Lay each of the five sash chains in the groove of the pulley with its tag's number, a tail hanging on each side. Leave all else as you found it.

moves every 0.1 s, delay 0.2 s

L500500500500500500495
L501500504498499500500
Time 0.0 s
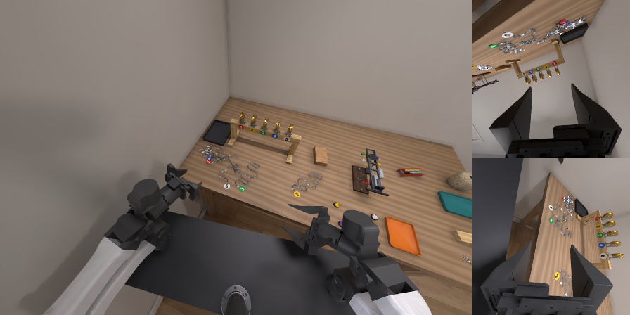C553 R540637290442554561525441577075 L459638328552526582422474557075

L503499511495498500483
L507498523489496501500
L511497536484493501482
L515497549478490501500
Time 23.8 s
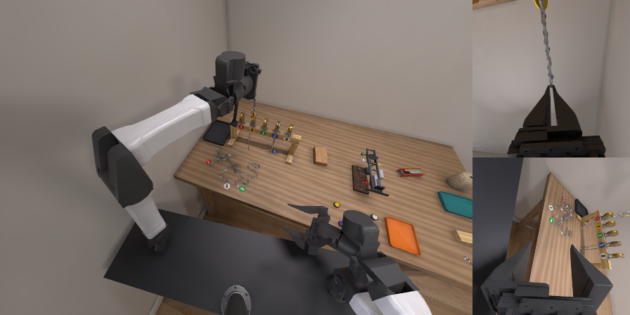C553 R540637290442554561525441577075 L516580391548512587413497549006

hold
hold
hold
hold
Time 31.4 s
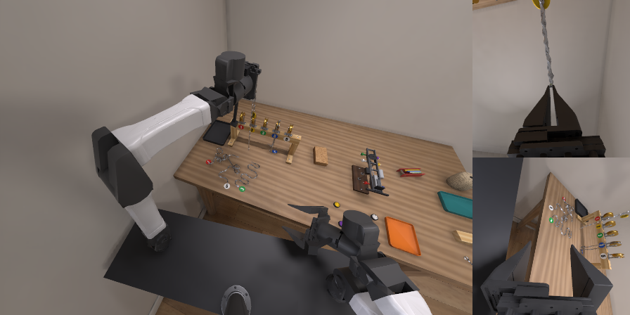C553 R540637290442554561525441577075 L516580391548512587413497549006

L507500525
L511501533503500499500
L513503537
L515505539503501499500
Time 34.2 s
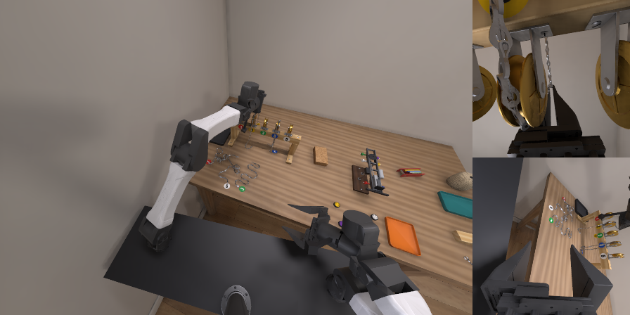C553 R540637290442554561525441577075 L528625426546528584413497549006

hold
hold
hold
hold
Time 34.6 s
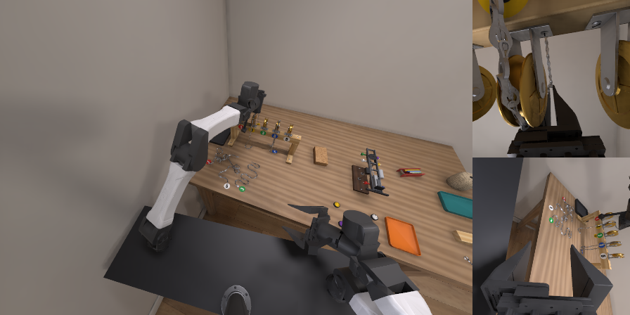C553 R540637290442554561525441577075 L528625426546528584413497549006

hold
hold
hold
hold
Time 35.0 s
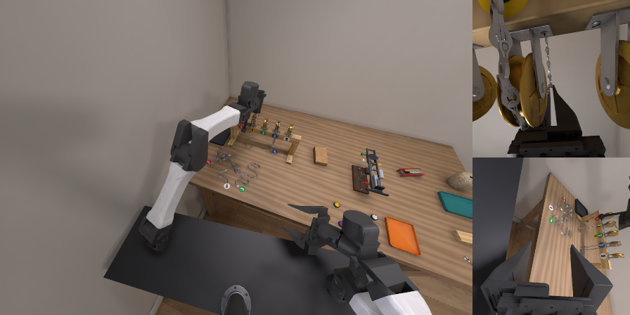C553 R540637290442554561525441577075 L528625426546528584413497549006

hold
hold
hold
hold
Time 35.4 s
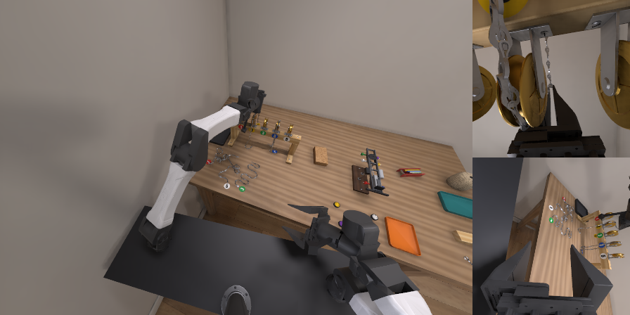C553 R540637290442554561525441577075 L528625426546528584413497549006

hold
hold
hold
hold
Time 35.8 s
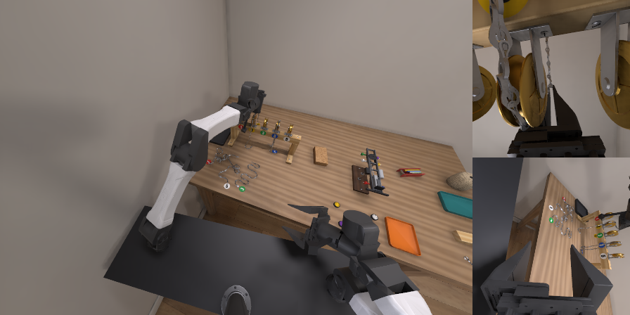C553 R540637290442554561525441577075 L528625426546528584413497549006

hold
L501499502501501499522
hold
hold
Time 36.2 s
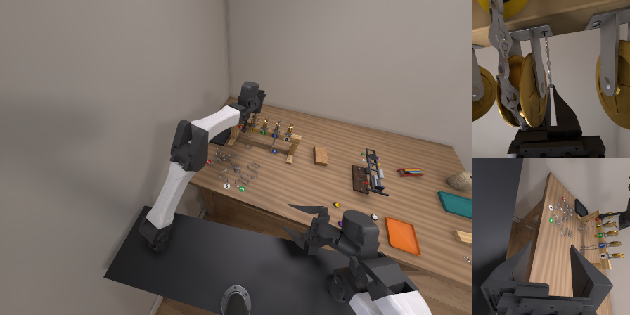C553 R540637290442554561525441577075 L528625426546528584413497549006

hold
L501498500500500500500
L498495495
L493492488
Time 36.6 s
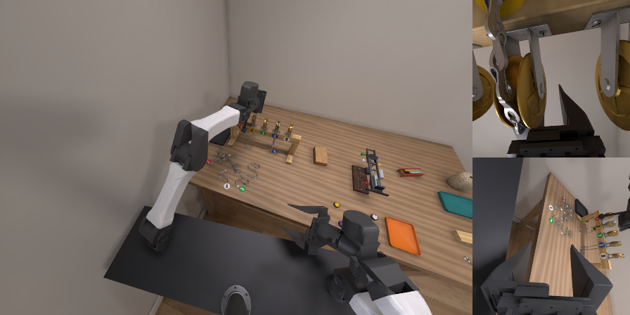C553 R540637290442554561525441577075 L528625426547528584413497550028

L488486478499500500500
L483479471499500500500
L479475464499500500500
L476476459498500501500
